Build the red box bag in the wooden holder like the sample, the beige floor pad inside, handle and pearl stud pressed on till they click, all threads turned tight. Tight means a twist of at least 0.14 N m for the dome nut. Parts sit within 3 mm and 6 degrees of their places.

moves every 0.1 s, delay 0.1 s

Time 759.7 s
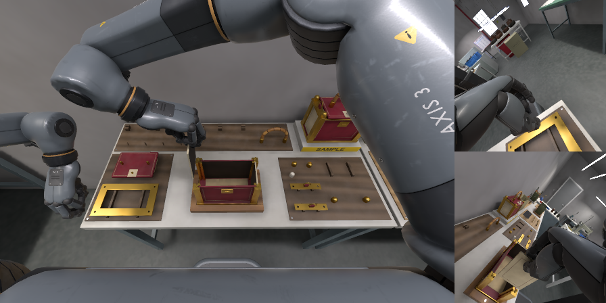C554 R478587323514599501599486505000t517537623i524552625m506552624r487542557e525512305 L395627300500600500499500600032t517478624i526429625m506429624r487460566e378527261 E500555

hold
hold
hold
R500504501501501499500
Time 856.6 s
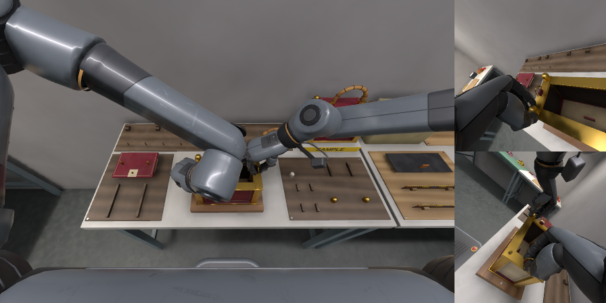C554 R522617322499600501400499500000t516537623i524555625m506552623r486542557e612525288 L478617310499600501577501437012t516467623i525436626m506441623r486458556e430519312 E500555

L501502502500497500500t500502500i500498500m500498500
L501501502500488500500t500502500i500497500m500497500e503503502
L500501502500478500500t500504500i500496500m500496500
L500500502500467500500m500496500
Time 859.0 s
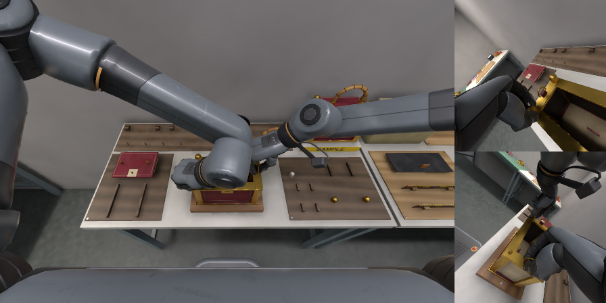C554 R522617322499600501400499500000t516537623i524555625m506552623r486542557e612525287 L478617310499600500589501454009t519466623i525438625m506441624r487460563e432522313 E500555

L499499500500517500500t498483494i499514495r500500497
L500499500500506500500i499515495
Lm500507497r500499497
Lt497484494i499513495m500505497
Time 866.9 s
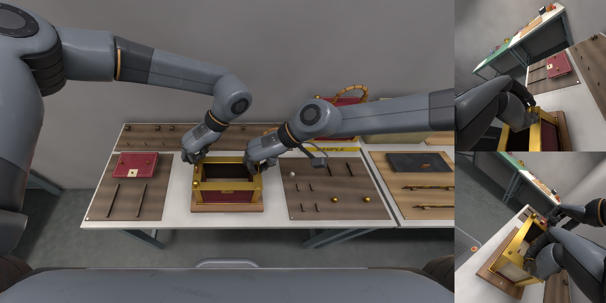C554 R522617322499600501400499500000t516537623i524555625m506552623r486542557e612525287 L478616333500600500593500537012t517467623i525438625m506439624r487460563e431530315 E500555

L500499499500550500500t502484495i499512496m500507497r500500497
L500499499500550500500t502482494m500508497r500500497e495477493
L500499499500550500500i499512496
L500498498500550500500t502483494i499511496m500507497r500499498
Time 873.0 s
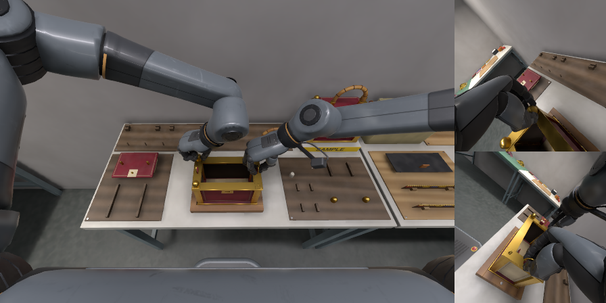C554 R522617322499600501400499500000t516537623i524554625m506552623r486542557e612525287 L478617333500600500594500465011t517467623i525439625m506440624r487460560e430524313 E500555

L499498498501550500500t502482494i499511496m500507497r500499498e480478485
L499498499500550500500t501485495i499510497m500506498
L499498500500550500500t501487496i499509497m500505498r500499499
L499498500500549500500t501489496i499508497m500504498r500499499
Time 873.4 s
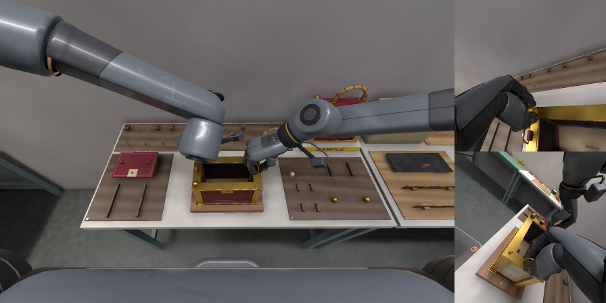C554 R522617322499600501400499500000t516537623i524554625m506552623r486542557e612525287 L478616332500600500545500410011t517467623i525439625m506440624r487459558e421515307 E500555

L499499500500549500500t501490497i499507497r500499499e465488473
L499499500500550500500t500491497m500503498r500499499
L499498500500550500500t501489496i499508497m500504498e474488472
L499499500499548499500t501486495i499510497m500506498
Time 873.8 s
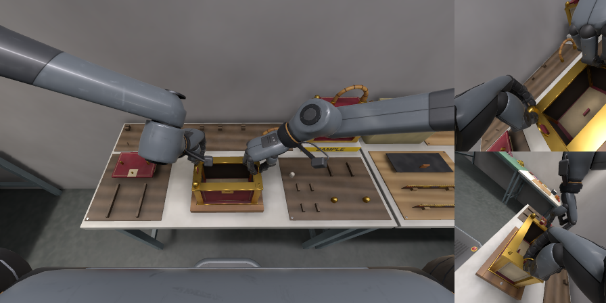C554 R522617322499600501400499500000t516537623i524554625m506552623r486542557e612525287 L478617332498600500472500404012t517467623i525438625m506439624r486457557e407511297 E500555

L499499500499541499500t501483494i499512496m500508497
L501499500500531499500t502481493i499514495m500510496
L500498502500518499500
Lt503482494i499513496
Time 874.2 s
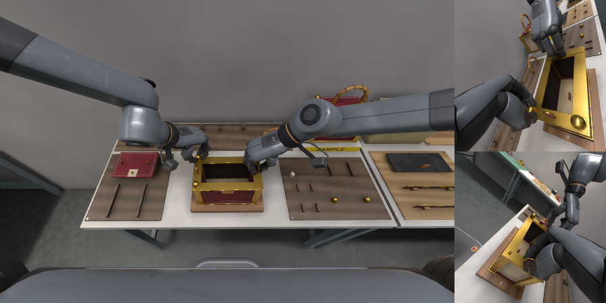C554 R522617322499600501400499500000t516537623i524554625m506552623r486542557e612525287 L477617332498600501425499433011t516466622i525439625m506439624r486457556e410501292 E500555

Lt503483494i499512496m500509496
hold
Lt502485495i499511496m500507497
Lt502486496i499510497
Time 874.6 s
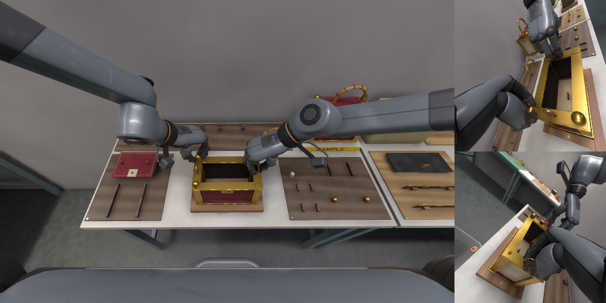C554 R522617322499600501400499500000t516537623i524554625m506552623r486542557e612525287 L477616332499600500424499435011t517466623i525439625m506439624r486457556e417496292 E500555

Lt502487496
Lt501492497i500506498m500504498
L499499502501499500500t500498500i500501500m500501500
L500498502501495500500t500501500i500499500m500499500
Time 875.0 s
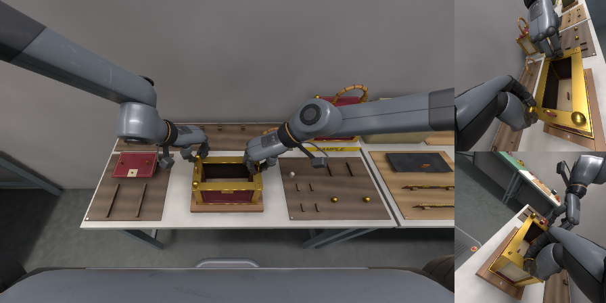C554 R522617322499600501400499500000t516537623i524554625m506552623r486542557e612525287 L477616332499600500424499435012t517467623i525438625m506439624r486457556e417496292 E500555

L500495501500484499500t500501500i500499500m500498500e457529492
L500492500499472500500t500501499i500498499e460532493
L499493501500460500500t500502500i500498500m500497500e479526501
L501496501501452500500t500503500i500496500m500497500e504517515
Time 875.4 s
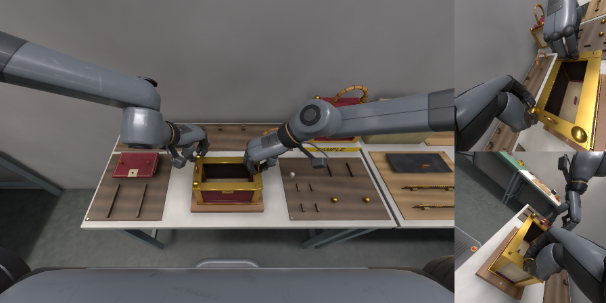C554 R523617322499600501400499500000t516537623i524554625m506552623r486542557e612525287 L477615333499600500447499415016t516468623i525436625m506437624r486457556e403506290 E500555

L503498500501449500500t500504500m500497500r500502504e523510526
L503500499500450500500t500503500m500498500r500501505
L502501499499450501500r500500506
L502502499499450501500t500501501r500501506e541511529
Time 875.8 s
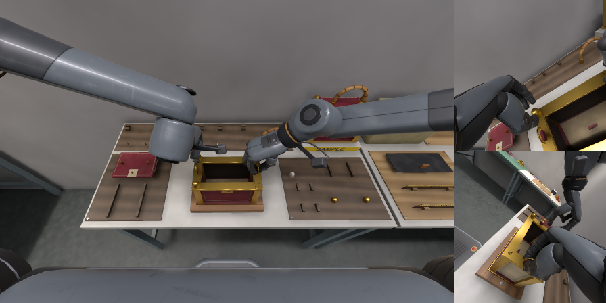C554 R522617322499600501400499500000t516537623i524554625m506552623r486542557e612525287 L478613333500600501518501402023t516472623i525432625m506433624r487459560e409512299 E500555

L502504499499450501500
L502505499500449501500r500501503
L501507500499449501500t501501500e532515517
L501506501499450500500r500500501e526514512
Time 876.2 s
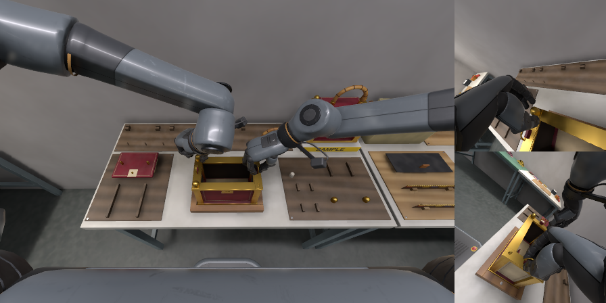C554 R522617322499600501400499500000t516537623i524554625m506552623r486542557e612525287 L478615332500600501581500441024t516473624i525432625m506433624r487460566e424518310 E500555

L501504501500451500500
L501502500500451500500
L500501501500450500500
L499501502500453500500
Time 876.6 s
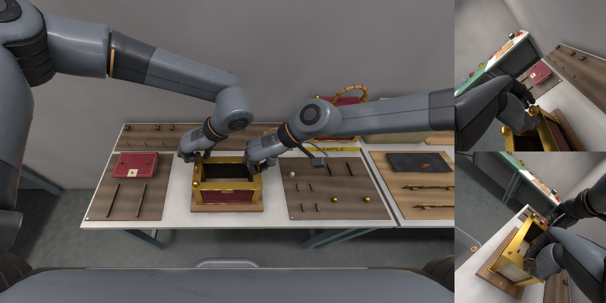C554 R522617322499600501400499500000t516537623i524554625m506552623r486542557e612525287 L478616332500600501599500511025t517474624i525432625m506433624r487460566e431525314 E500555

L500501501500461500500
L500500501500472500500
L500500500500486500500
L500500500
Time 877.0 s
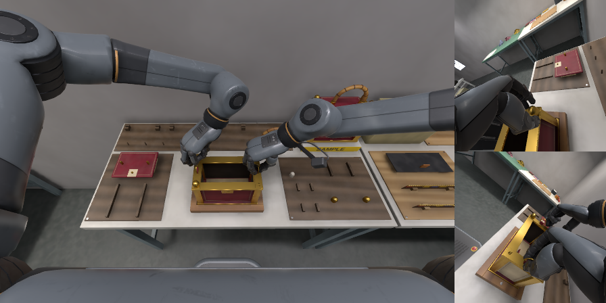C554 R522617322499600501400499500000t516537623i524554625m506552623r486542557e612525287 L478616333500600501581500559025t517474624i525432625m506433624r487460566e430532315 E500555

hold
hold
L500501502499502500500t500496500i499506499m500504500
L501502502t500495500
L501502501500502500500i499506500m500504500
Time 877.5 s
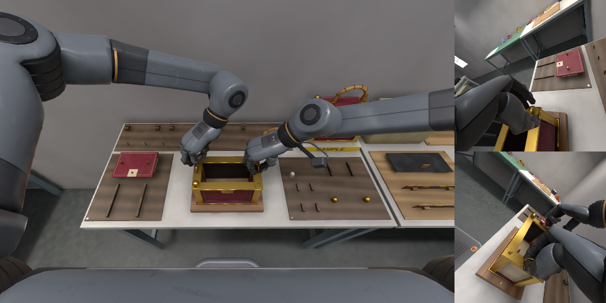C554 R522617322499600501400499500000t516537623i524554625m506552623r486542557e612525287 L478616333500600500581500559023t517473624i525434625m506434624r487460566e430532315 E500555

L500500501500502500500t500496500i500499500m500504500
Lt500497499i500501499m500501499
L501500500500503500500t501488497i500506498m500505498r500500498
L501500500500512500500t502483494i499509497m500508496r500500497
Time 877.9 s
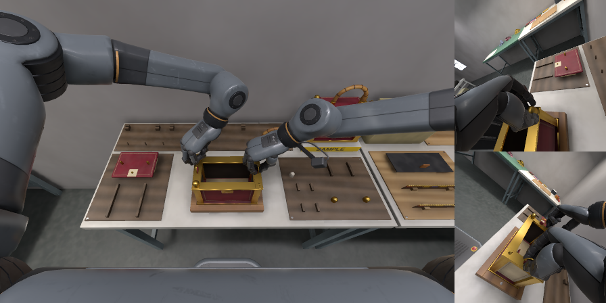C554 R522617322499600501400499500000t516537623i524554625m506552623r486542557e612525287 L478616333500600500582500557015t517469624i525437624m506438625r487460566e430532315 E500555

L501500500500523500500t502482493i499509497m500509496
L501500500500535500500t501484494r500500497
L500499499500544500500t501483494i499510497m500509497r500500497e504481497
L500499499501549500500t501482494i499511497r500500497
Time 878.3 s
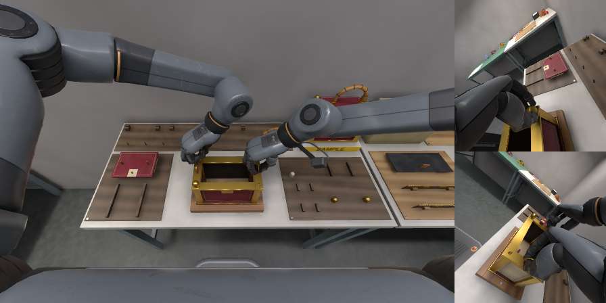C554 R522617322499600501400499500000t516537623i524554625m506552623r486542557e612525287 L478617333500600500596500528011t518466622i525438624m506439624r487460563e431530315 E500555

L500499498501550500500t502478492i499512497m500511496r500500497
L499499498500549500500t502477491i499512496m500511495
L499499498500549500500t502478492r500499497
L499499499500550500500t501481493i499511496m500509496
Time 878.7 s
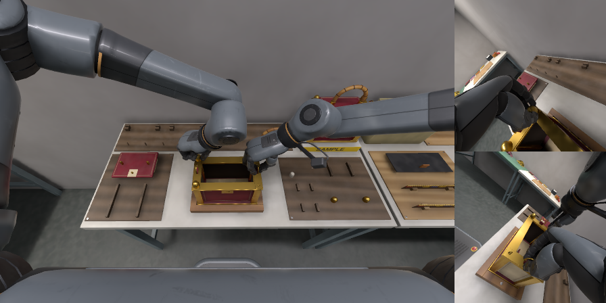C554 R522617322499600501400499500000t516537623i524554625m506552623r486542557e612525287 L478617333500600500590500456010t517466623i525439625m506440624r487460559e429521312 E500555

L499499499500550500500t501484494i499509496m500508496e474479482
L499499499500549500500t501486495i499508497m500506497r500499499
L499499499500549500500t501487496i499507498
L498499500500550500500r500499499
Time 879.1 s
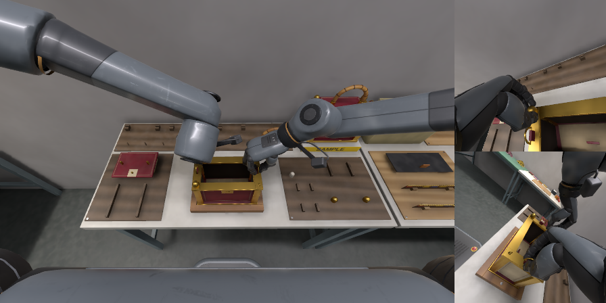C554 R522617322499600501400499500000t516537623i524554625m506552623r486542557e612525287 L478616332500600500536500407011t517466623i525438624m506439624r487458557e418513305 E500555

L498499500500550500500i499509497m500508497e467489471
L499500500500550500500t500487496
L499500500499549500500
L499500500499542499500
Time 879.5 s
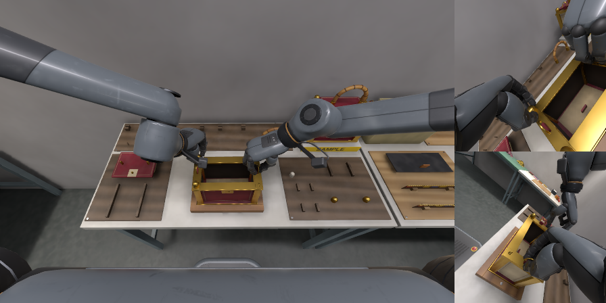C554 R522617322499600501400499500000t516537623i524554625m506552623r486542557e612525287 L478617332498600500463500407011t518466623i525438624m506439624r486457556e405509294 E500555

L500500500500532498500
L500499501500517499500t501489496m500508496
L500499502
hold
